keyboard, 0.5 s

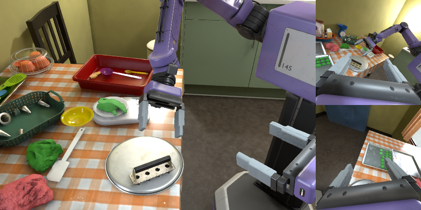R 11 479 558, -4 50 -86, -90 -39 -18, 94. L 198 375 392, -62 13 77, 75 -18 64, 94. Camera 712, 0 58 81, 100 -1 0

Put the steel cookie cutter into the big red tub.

R> a4 r6 s16 i3 e25 l7
